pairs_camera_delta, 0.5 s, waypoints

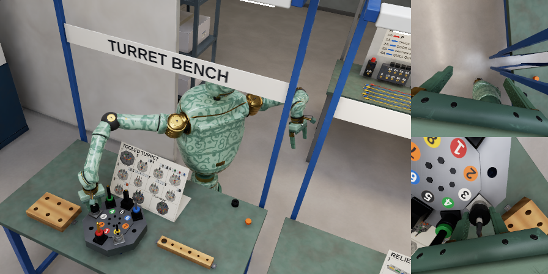R -538 340 1705, -7 77 63, -85 28 -44, 41. L 510 24 1914, 18 88 44, -68 43 -60, 110. Base. Camera 1511, 7 -78 -63

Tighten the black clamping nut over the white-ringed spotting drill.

R: position x=+1 y=-1 z=-1 rotation rx=-4.9 ry=+48.3 rz=+39.8 grip=-10 | L: position x=+0 y=+0 z=+0 rotation rx=+0.0 ry=+0.0 rz=+0.1 | base forward=+0 left=+0 turn_left=+0.0
